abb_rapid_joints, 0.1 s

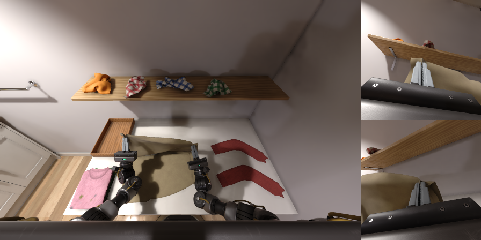R joints 10 5 -70 54 71 30 -137, 497 -80 943, 90 23 38, 25 -97 -1, 2. L joints 5 12 -31 60 70 57 -127, 501 309 1031, 71 0 71, 1 -100 0, 3. Torso joints 915. Base. Head 0 48. Camera 129 0 1609, 67 0 -74, 0 -100 0
T_ROB_R: MoveAbsJ [9.9,4.8,-69.6,53.6,71.0,30.4,-136.8], vmax, fine, tool0;
T_ROB_R: g_MoveTo 2.3;
T_ROB_L: MoveAbsJ [4.5,11.6,-31.1,59.7,70.3,57.4,-127.4], vmax, fine, tool0;
T_ROB_L: g_MoveTo 3.4;
Set_torso [914.6];
Set_base [0.0,0.0,0.0];
Set_head [-0.1,48.1];

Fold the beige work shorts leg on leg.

T_ROB_R: MoveAbsJ [9.8,4.7,-69.5,53.5,71.1,30.4,-136.8], vmax, fine, tool0;
T_ROB_R: g_MoveTo 0.0;
T_ROB_L: MoveAbsJ [4.5,11.5,-31.1,59.7,70.3,57.4,-127.4], vmax, fine, tool0;
T_ROB_L: g_MoveTo 0.0;
Set_head [0.1,48.0];
